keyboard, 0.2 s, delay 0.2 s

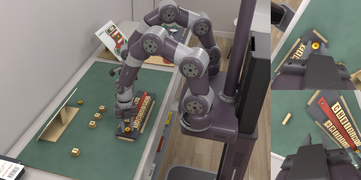R -58 904 1217, -1 100 0, 63 0 -77, 36. L -60 935 957, 4 99 -16, -98 0 -22, 31. Base. Camera 991, -1 60 80, 100 2 0

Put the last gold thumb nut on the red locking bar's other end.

L> r7 s1 e1
